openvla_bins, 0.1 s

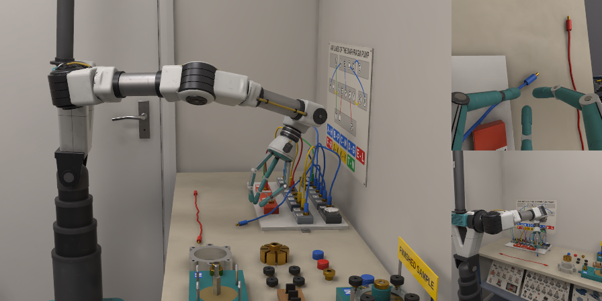R 91 147 1756, -46 89 -7, -80 -38 46, 21, tips 0 -17 200, 14 8 200, -15 9 200. Base. Camera 583, 0 -98 -21

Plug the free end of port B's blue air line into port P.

128 128 128 128 128 128 31 128 128 128 128 128 128 128 128 128 128 128 128
